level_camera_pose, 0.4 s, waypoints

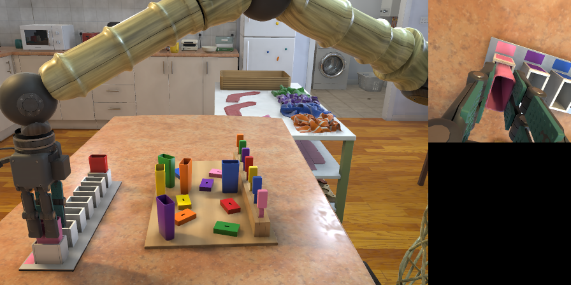R -301 371 590, -1 100 0, 0 0 100, 23. Base. Camera 454, 0 34 94, 100 -1 0
R425593398499600500500500600023 B500500500

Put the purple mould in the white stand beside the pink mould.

R425593398500600500500500600038
